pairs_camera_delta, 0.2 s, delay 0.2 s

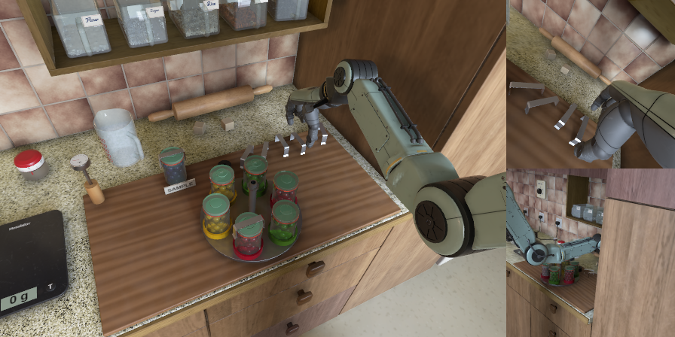R 129 -105 907, -4 68 73, -44 -67 60, 54, tips 20 7 148, 20 106 150, 8 53 90, -13 48 80. Base. Camera 654, 4 -69 -73

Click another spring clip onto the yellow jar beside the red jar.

position x=-1 y=+19 z=+17 rotation rx=+0.0 ry=+0.0 rz=-0.1 grip=-31 thumb thumb_x=+0 thumb_y=+17 thumb_z=+0 index index_x=+0 index_y=-17 index_z=+0 middle middle_x=+0 middle_y=+0 middle_z=+0 ring ring_x=+0 ring_y=+0 ring_z=+0 | base forward=+0 left=+0 turn_left=+0.0
